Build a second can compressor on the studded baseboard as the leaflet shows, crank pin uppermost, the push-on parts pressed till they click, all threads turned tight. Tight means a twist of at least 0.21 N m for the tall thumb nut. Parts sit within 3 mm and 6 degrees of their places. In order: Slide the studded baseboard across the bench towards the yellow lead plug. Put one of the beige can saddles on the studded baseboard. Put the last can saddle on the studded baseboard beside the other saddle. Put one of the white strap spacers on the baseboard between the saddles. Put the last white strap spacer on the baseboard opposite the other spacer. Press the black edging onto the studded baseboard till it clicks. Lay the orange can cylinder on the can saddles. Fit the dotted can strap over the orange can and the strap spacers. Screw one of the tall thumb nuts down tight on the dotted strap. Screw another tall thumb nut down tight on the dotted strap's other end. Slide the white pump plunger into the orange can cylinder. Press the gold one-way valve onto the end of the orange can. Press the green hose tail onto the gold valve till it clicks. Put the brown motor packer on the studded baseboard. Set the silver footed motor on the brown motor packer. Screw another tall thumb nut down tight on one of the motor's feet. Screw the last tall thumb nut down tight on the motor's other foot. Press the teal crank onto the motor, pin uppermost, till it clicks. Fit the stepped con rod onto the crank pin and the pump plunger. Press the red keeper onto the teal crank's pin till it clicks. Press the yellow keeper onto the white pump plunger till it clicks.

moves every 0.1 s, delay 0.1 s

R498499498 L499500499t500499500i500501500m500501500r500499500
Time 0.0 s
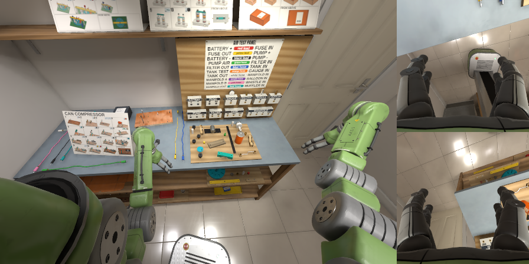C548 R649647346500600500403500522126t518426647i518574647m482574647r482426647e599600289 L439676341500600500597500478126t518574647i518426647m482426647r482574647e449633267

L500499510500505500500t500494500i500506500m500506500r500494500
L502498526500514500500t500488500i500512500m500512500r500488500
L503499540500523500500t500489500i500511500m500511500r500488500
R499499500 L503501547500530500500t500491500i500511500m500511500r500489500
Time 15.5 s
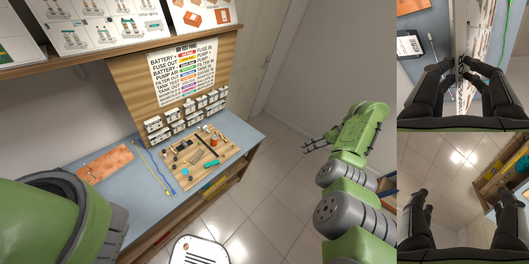C548 R649647346500600500403500522126t518426647i518574647m482574647r482426647e600600289 L322645272500600499553499415000t518507645i518493646m482493646r482508646e397600260

Lt500487494i500521489m500521489r500479489
Lt500501501i500510496m500510496r500490497
Lt500535506i500470506m500470506r500527505
Lt500572496i500432499m500434500r500573497
Lt500578485i500417487m500416487r500584487
Lt500555478i500439481m500438481
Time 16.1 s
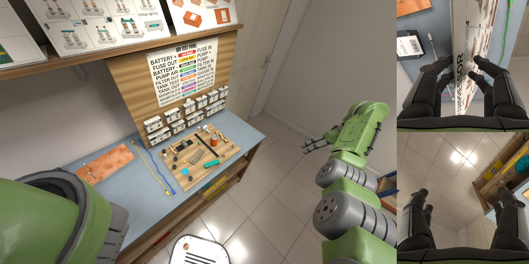C548 R649647346500600500403500522126t518426647i518574647m482574647r482426647e600600289 L322646272500600500553500415061t518543651i518466653m482466653r482534652e396600260

Lt500527484i500467483m500467483r500531483
Lt500511491i500482487m500483487r500516488
Lt500509493
Lr500505496
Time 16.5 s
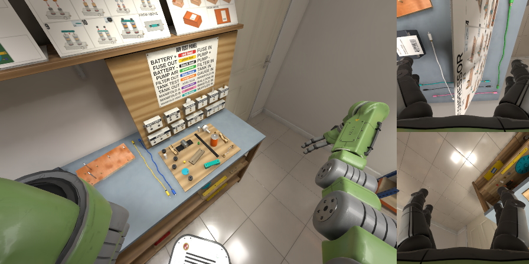C548 R649647346500600500403500522126t518426647i518574647m482574647r482426647e600600289 L322646272500600500553500415126t518596633i518403633m482403633r482597633e397601260

Lt500502498i500497498
L501497499
L502487503t500500499
L504477511500499500500
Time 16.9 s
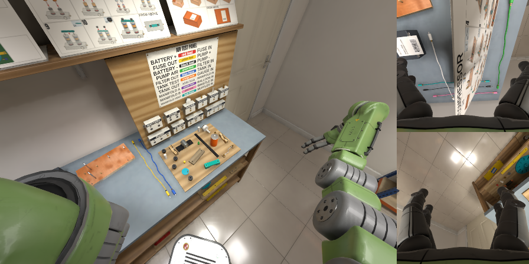C548 R649647346500600500403500522126t518426647i518574647m482574647r482426647e600600289 L323645272500600500553500415126t518601627i518398629m482400630r482602629e397600260

L508478529500498500500
L513486547500497500500
L516494558500497500500
L517498559501496500500e506495526
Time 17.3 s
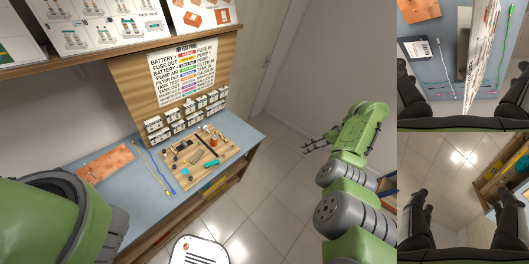C548 R649647346500600500403500522126t518426647i518574647m482574647r482426647e600600290 L326638284499600500555500416126t518600627i518397628m482400630r482602629e398595266

L517501559501495499500e505497526
L516503559501495499500e503497528
L516505558501495500500e502499529
Re500499501 L516507558501495500500e502505530
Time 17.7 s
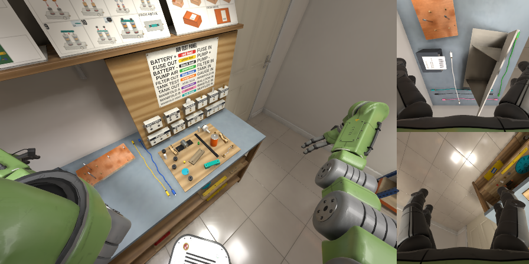C548 R649647346500600500403500522126t518426647i518574647m482574647r482426647e600600289 L332638309500600500560500420126t518600627i518397628m482400630r482602629e400593276

L516510558501495500500
L516512559501495501500
L517516557501495501500
L516520555501495501500
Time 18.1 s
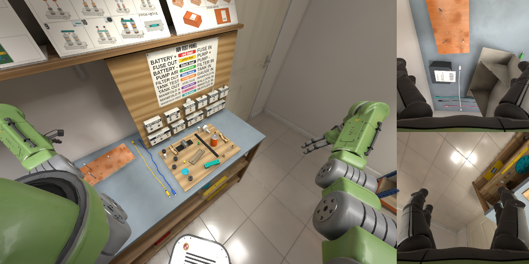C548 R649647346500600500403500522126t518426647i518574647m482574647r482426647e600600289 L339642334500600499566500425126t518600627i518397628m482400630r482602629e400593289

L514527550501496500500m500497498
L512533543502497500500
L508535528502498501500
L503532512
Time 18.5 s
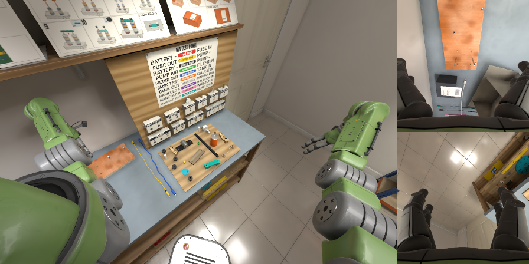C548 R649647346500600500403500522126t518426647i518574647m482574647r482426647e600600288 L345654356501600499571499430126t518600627i518397628m482398629r482602629e399592302

L500520502501499501500
hold
L500499498
hold
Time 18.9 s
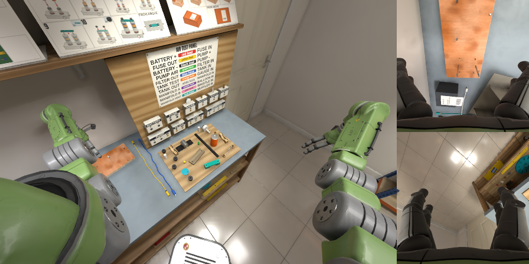C548 R649647346500600500403500522126t518426647i518574647m482574647r482426647e600600288 L346663360500600500572500431126t518600627i518397628m482397628r482602629e400595304

hold
hold
hold
L501500498
hold
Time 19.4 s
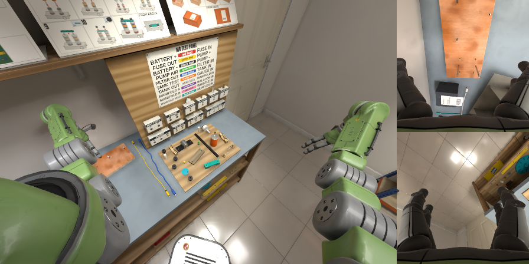C548 R649647346500600500403500522126t518426647i518574647m482574647r482426647e600600288 L346663360500600500572500431126t518600627i518397628m482397628r482602629e400595304

L501499498
hold
hold
R500501498 L501501498e500504501
R500506498 L501505498e500509501
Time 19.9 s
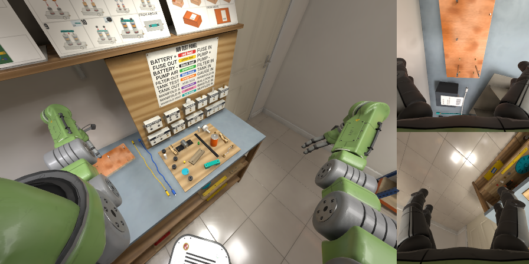C548 R649647346500600500403500522126t518426647i518574647m482574647r482426647e600600289 L346663360500600500572500431126t518600627i518397628m482397628r482602629e400596304

R500512498e500510501 L501512499e500515501
R500519498e500516501 L500518499e500520501
R500525498e500521500 L500524499e500523501
R500528498e499523500 L500528499e500525501
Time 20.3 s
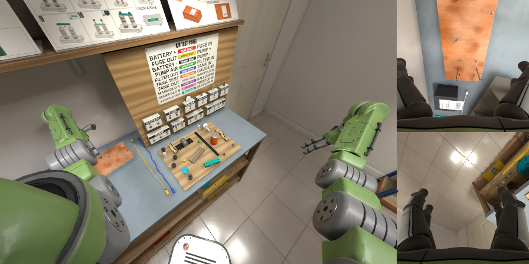C548 R649648346500600500403500522126t518426647i518574647m482574647r482426647e600599289 L346664360500600500572500431126t518600627i518397628m482397628r482602629e400596304

R500524498e500521501 L500524499e500522501
R499523498e500521501 L501522498e501522501
R500521498e500520501 L501520498e501521500
R500520498e500519501 L501520498e501521501
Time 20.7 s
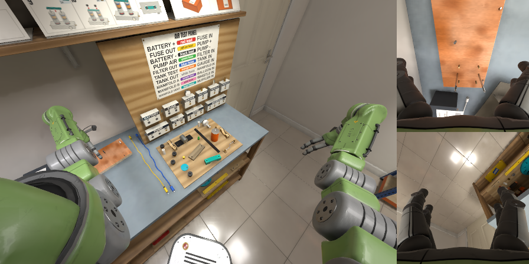C548 R649649346500600500403500522126t518426647i518574647m482574647r482426647e600600288 L346665360500600500572500431126t518600627i518397628m482397628r482602629e400597304

R500519498e500519501 L501519499e500520501
R500519498e500519501 L501519499e500520501
R500520498e500519501 L501520499e500520501
R500520499e500519501 L500520499e500520501
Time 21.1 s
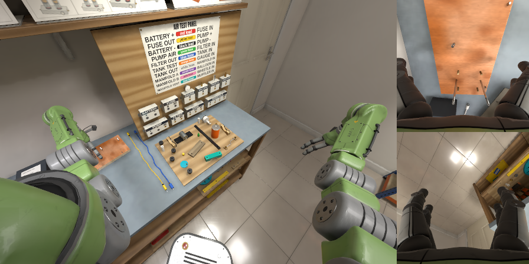C548 R649649346500600500403500522126t518426647i518574647m482574647r482426647e600600288 L346665360500600500572500431126t518600627i518397628m482397628r482602629e400597304

R500519498e500519501 L500518499e500520501
R500514498e500518501 L501514498e501519500
R500507498e500511501 L501507498e501512500
Le500504501
